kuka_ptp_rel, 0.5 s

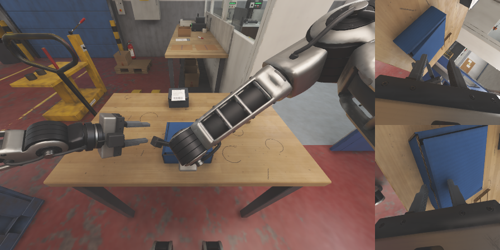R joints 106 5 -121 121 -120 71 35, 373 -1 78, 50 0 -86, 86 0 50, 42. L joints 58 80 -77 136 -116 21 -62, 393 141 159, 53 -69 -49, 51 -20 83, 44. Torso joints 439. Base. Head 0 45. Camera 121 0 465, 71 0 -71, 0 -100 0

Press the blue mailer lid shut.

R: PTP_REL {A1 0.40, A2 -0.41, A3 -0.05, A4 0.82, A5 0.11, A6 0.23, A7 1.05}
R: GRIP(41.7)
L: PTP_REL {A1 -0.29, A2 -0.05, A3 -0.11, A4 -0.08, A5 -0.51, A6 -0.23, A7 0.18}
SET_torso({t1 1.8})
